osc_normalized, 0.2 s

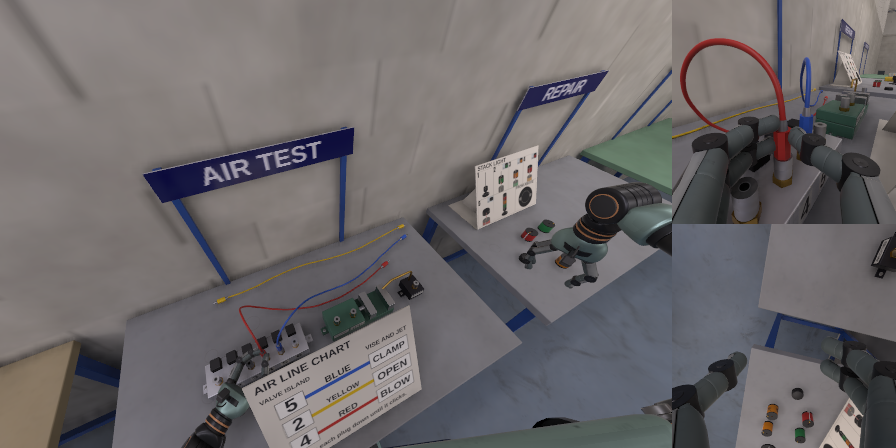R 413 -586 326, 0 -8 -100, 80 59 -5, 69, tips 0 -44 146, 12 42 147, -12 42 147. L 358 182 93, 84 -55 1, -54 -84 -5, 7, tips 0 12 144, 12 -12 146, -12 -14 146. Base. Camera 132 -10 858, 69 -7 -72, -10 -99 0

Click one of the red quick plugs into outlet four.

[0.000, 0.000, 0.000, 0.000, 0.000, 0.000, -0.09, 0.000, 0.000, 0.000, 0.000, 0.000, 0.000, 0.000, 0.000, 0.000, 0.000, 0.000, 0.000, 0.000, 0.000, 0.000, 1.00, 0.000, 0.000, 0.000, 0.000, 0.000, 0.000, 0.000, 0.000, 0.000, 0.000, 0.000, 0.000]
